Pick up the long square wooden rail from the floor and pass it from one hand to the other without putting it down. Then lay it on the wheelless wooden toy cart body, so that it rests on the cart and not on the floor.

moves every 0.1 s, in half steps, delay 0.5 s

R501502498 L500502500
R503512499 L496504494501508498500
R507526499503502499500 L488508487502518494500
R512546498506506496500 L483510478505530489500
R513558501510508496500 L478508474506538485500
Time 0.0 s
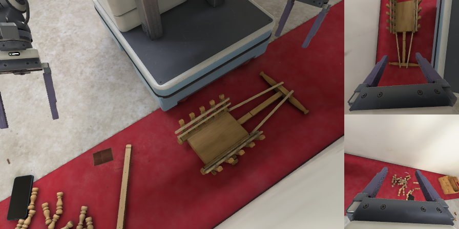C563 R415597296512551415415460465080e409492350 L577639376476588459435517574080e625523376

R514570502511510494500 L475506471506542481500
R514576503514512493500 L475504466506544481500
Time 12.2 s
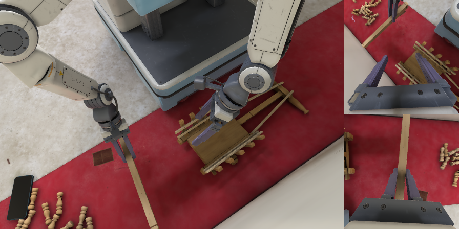C563 R444683299518585451410493456021e423557320 L500649309451587489515521597080e540529348

R536482517494454504500
R536482519496454505500
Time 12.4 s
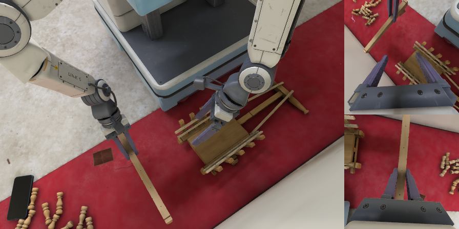C563 R447679301524585452418491444021e422554321 L500649309451587489515521597080e540529348

R536482519496454505500
R536482519496454505500
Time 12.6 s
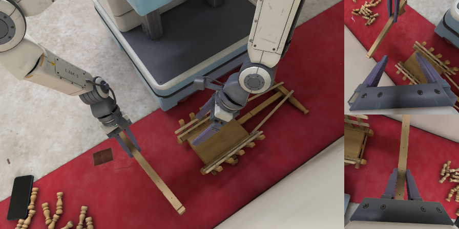C563 R450677302528585455426489433021e422551320 L500649309451587489515521597080e540529348

R534484518494454504500
R532486517494456504500
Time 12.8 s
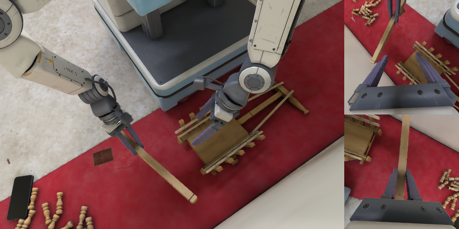C563 R453675304533585458436487424021e422549320 L500649309451587489515521597080e540529348

R526488515497464503500
R521490511497474503500
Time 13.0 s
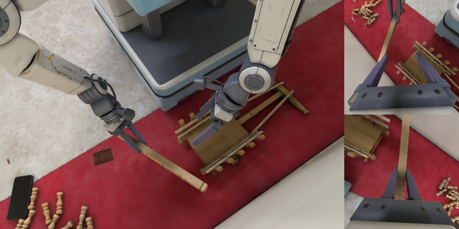C563 R456673305537584461448485416021e423548319 L500649309451587489515521597080e540529348

R512496507499484502500
hold
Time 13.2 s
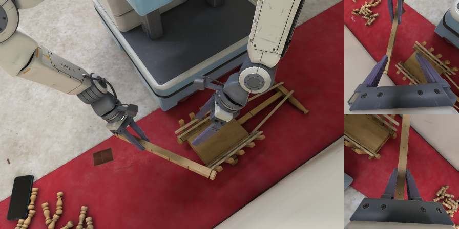C563 R460671307541585466460483410021e424546318 L500649309451587489515521597080e540529348

hold
hold
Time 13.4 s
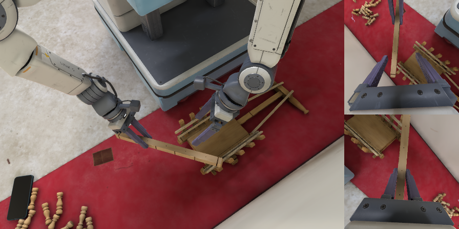C563 R462670309544585470473481406021e425544317 L500649309451587489515521597080e540529348

L493524495499500502468
L484544491
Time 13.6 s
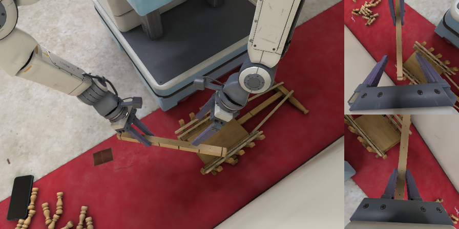C563 R464669310546585474481480404021e426543316 L500649309451587489515521597080e540529348

L477566488
L475574488502500501500
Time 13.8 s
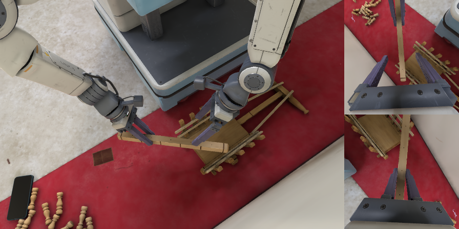C563 R465668310546585475485480403021e427542316 L500649309451587489515521597080e540529348

L477572488
L479564489
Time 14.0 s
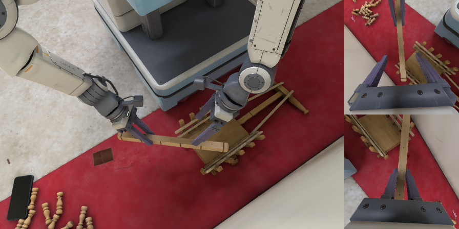C563 R465668310546585475485480403021e427542315 L500649309451587489515521597080e540529348

L483550489
L489538491
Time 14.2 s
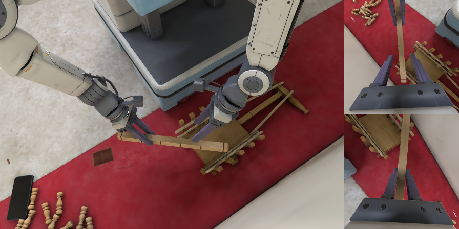C563 R465668310546585475485480403021e427542315 L500652309451586489515521597048e539532347

L493524495
hold
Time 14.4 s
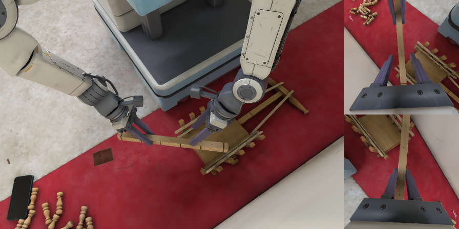C563 R465668310546585475485480403021e427542315 L497658308451586489515521597048e538538347

hold
L501502498500500500460
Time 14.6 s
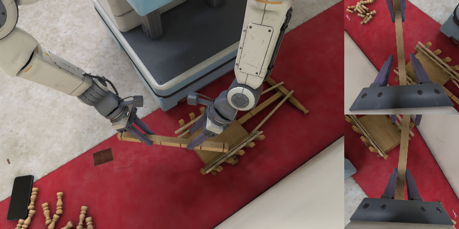C563 R465668310546585475485480403021e427542315 L495663307450586490515520597048e537545347

L501502498500500500460
L501502498500500500470
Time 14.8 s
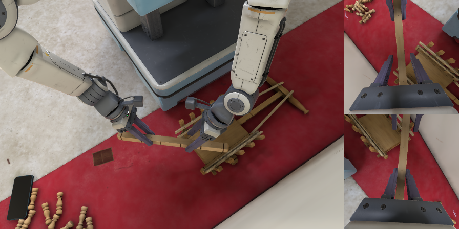C563 R465668310546585475485480403021e427542315 L494667306450586490515520597048e536549347

hold
hold
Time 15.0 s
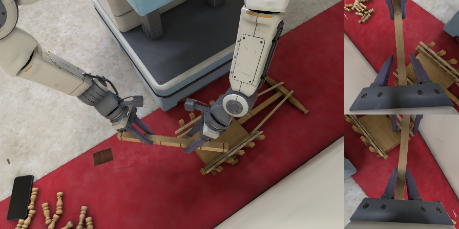C563 R465668310546585475485480403021e427542315 L494668306450586490515520597048e536550347

hold
R500502500500500500519
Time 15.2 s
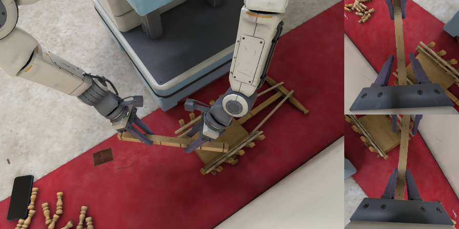C563 R465668310546585475485480403021e427542315 L494668306450586490515520597031e536550347

hold
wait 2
R497490503500500500540
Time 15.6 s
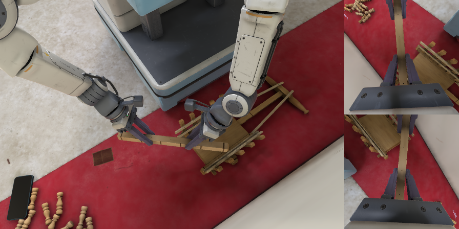C563 R465668310546585475485480403021e427542315 L494668306451586489515520597022e536550347

R491468507
R483442515 L507506505501496503500
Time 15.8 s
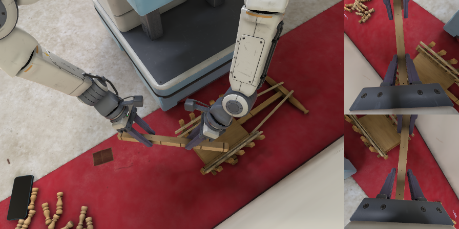C563 R465668310546585475485480403040e427542315 L494668306451586489515520597022e536550347

R476420521 L521516513503488503500
R476416522 L541528527505478504500
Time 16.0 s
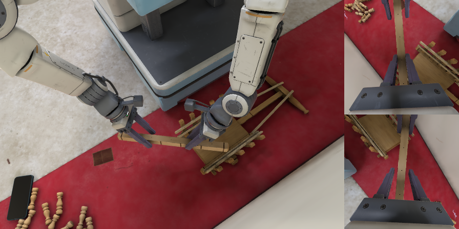C563 R465668310546585475485480403040e427542316 L494668306451586490515520597022e536550347

R479426520 L558538539509470506500
R486450514 L572546547510462508500
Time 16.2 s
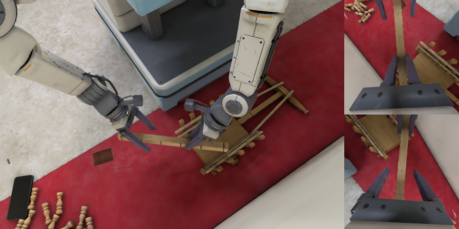C563 R465667310546585475485480403080e427542316 L494668306451586490515520597022e536550347

L580550552510458508500
L584552554510456508500
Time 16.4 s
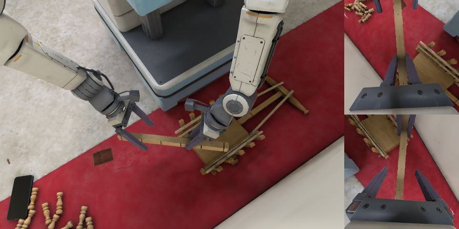C563 R463662312546585475485479403080e426537317 L494668306450586489514520597022e536550347

L585554556512456507500
R500502500 L585554556511456509500
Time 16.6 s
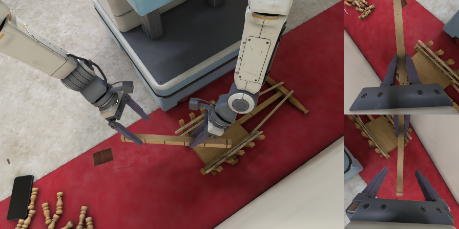C563 R461654314546585475485479403080e424530321 L498671309450586487507519598022e537550347

L583554556511458509500
L580552554510458508500
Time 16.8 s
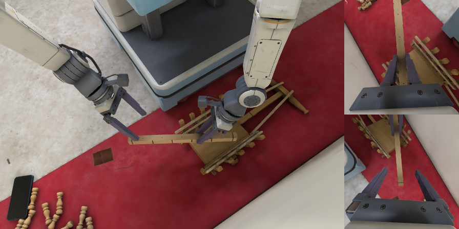C563 R460650315546585475485479403080e423524323 L504674313450585484495516599022e541551346

L575552550510462506500
L564556543509466506500
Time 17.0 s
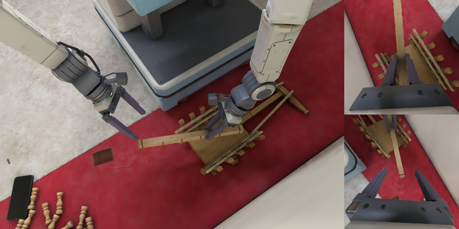C563 R459649315546585475485480403080e423523324 L511679318450584480482513598022e545553345

L551562534507474505500
L536564523505482504500
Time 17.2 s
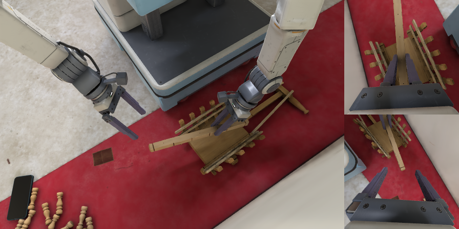C563 R459649315546585475485480403080e423523324 L518683322451584476469509595022e549556345

L523560514503488503500
L512552507
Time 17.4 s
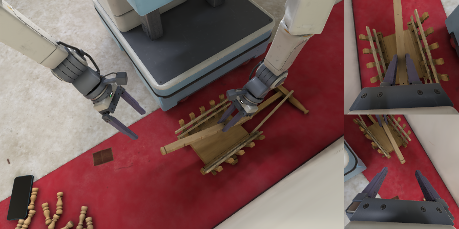C563 R459649315546585475485480403080e423522324 L525687327452583473458505590022e555560345

L505542504
L502530501
